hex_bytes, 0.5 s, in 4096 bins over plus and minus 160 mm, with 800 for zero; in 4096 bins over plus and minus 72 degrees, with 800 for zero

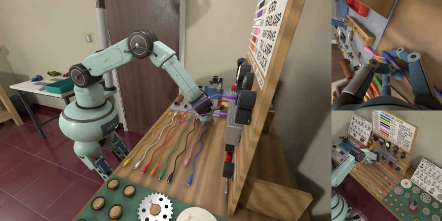R 224 467 750, 32 69 65, -31 72 -62, 26, tips 0 28 103, 16 7 146, -16 6 145. Base. Camera 1305, -2 48 88, 100 4 0

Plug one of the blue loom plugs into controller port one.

7FC809814800800800BC58008008008388AC7F2800800800800800800
